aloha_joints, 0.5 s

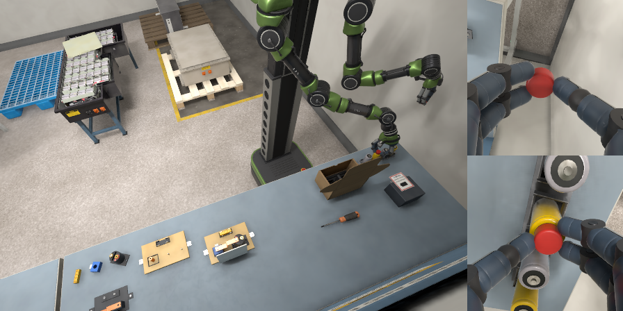R joints -49 35 48 -26 -51 -137, 530 245 91, 0 0 -100, -96 -29 0, 17, tips 0 -16 145, 12 19 147, -12 18 147. L joints 42 7 116 -25 -88 -126, 426 562 247, 26 3 -97, -12 99 0, 15, tips 0 15 146, 12 -17 147, -12 -18 147. Torso joints 783. Base. Camera 957 -722 1196, -56 17 -82, 38 92 -7
[0.726, 0.130, 2.022, -0.430, -1.531, -2.202, 0.12, 0.000, 0.015, 0.146, 0.012, -0.017, 0.147, -0.012, -0.018, 0.147, -0.862, 0.618, 0.843, -0.457, -0.897, -2.392, 0.14, 0.000, -0.016, 0.145, 0.012, 0.019, 0.147, -0.012, 0.018, 0.147, 0.783, 0.000, 0.000, 0.000]

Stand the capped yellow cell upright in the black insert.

[0.726, 0.129, 2.022, -0.430, -1.531, -2.202, 0.00, 0.000, 0.008, 0.143, 0.012, -0.009, 0.145, -0.012, -0.014, 0.146, -0.861, 0.609, 0.890, -0.446, -0.929, -2.413, 0.02, 0.000, -0.007, 0.142, 0.012, 0.011, 0.144, -0.012, 0.008, 0.144, 0.783, 0.000, 0.000, 0.000]
